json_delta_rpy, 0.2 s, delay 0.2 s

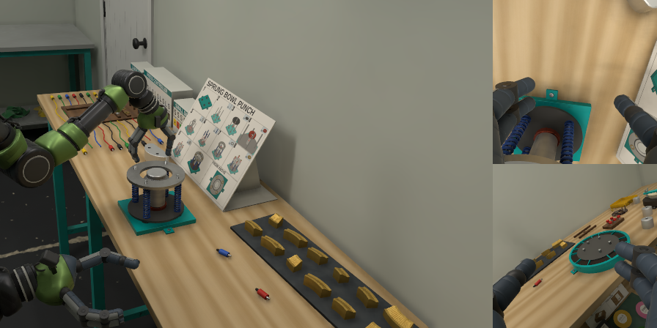R 343 -226 186, 85 -53 -7, -52 -79 -33, 86, tips 0 -52 146, 12 51 146, -12 51 147. L 625 410 113, -1 1 -100, 100 4 -1, 86, tips 0 52 146, 12 -50 147, -12 -51 147. Base. Camera 147 -908 783, 47 76 -44, 87 -49 9

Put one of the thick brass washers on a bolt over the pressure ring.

{"right": {"position": {"x": 0.5, "y": 1.4, "z": 0.2}}, "left": {"position": {"x": 0.4, "y": 1.4, "z": -0.8}}, "base": {"forward": 5.9, "left": 31.6, "turn_left": 0.0}}
